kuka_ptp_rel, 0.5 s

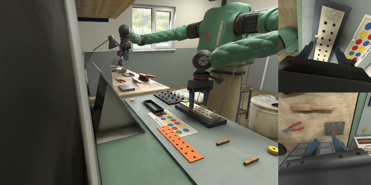R joints 77 59 -74 106 -95 97 -132, 756 -352 1114, 0 0 -100, 2 100 0, 47. L joints 80 57 -98 108 -101 75 131, 722 313 925, 0 0 -100, 98 -20 0, 72. Torso joints 782. Base. Camera 1299 706 1193, -50 -81 -30, -84 54 -3

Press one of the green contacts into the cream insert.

R: PTP_REL {A1 -1.85, A2 -8.62, A3 -2.07, A4 2.27, A5 -3.54, A6 -1.19, A7 13.38}
R: GRIP(18.0)
L: PTP_REL {A1 5.18, A2 1.37, A3 1.95, A4 -4.63, A5 5.71, A6 4.48, A7 -7.19}
